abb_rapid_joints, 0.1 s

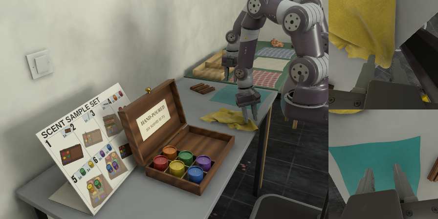R joints -3 24 23 102 1 31 -88, 435 -165 134, 0 1 -100, 100 0 0, 36. L joints -27 21 43 109 19 19 -49, 266 57 49, -21 -1 -98, -82 -54 18, 30. Torso joints 721. Base. Camera 16 1147 650, 48 -75 -45, -85 -52 -6
T_ROB_R: MoveAbsJ [-3.2,24.2,22.6,102.2,1.5,30.9,-88.1], vmax, fine, tool0;
T_ROB_R: g_MoveTo 35.9;
T_ROB_L: MoveAbsJ [-27.2,20.6,43.3,108.7,18.7,18.9,-48.6], vmax, fine, tool0;
T_ROB_L: g_MoveTo 29.7;
Set_torso [721.4];
Set_base [0.0,0.0,0.0];

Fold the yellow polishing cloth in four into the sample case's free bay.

T_ROB_L: MoveAbsJ [-25.5,18.5,40.9,111.1,15.7,20.3,-43.6], vmax, fine, tool0;
T_ROB_L: g_MoveTo 34.7;
